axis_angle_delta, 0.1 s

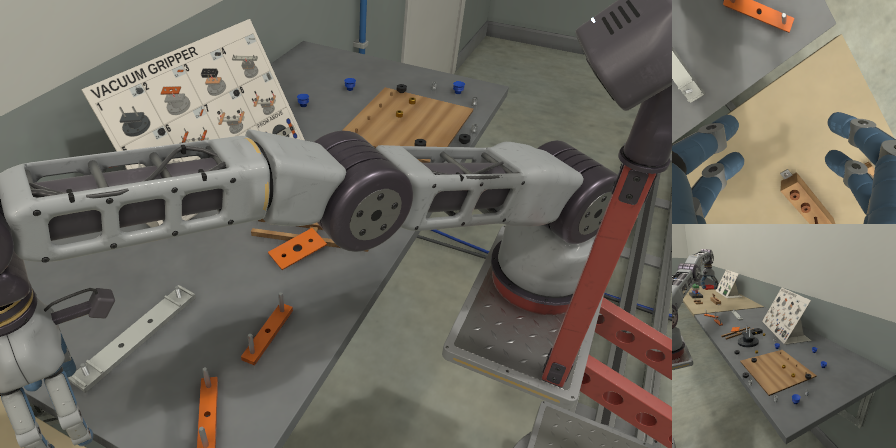R 693 647 205, 0 -1 -100, -84 54 0, 75, tips 18 -46 147, 18 45 147, -18 45 147, -18 -45 147. Base. Camera 270 810 750, 36 -67 -65, -88 -47 0

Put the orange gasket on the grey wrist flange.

position: -0.1 -1.4 0.6; rotation: 0.10 0.05 -0.99 4.5; gripper: 7.5; index: 0.0 0.0 0.0; middle: 0.0 0.0 0.0; ring: 0.0 0.0 0.0
base: 0.0 0.0 0.0
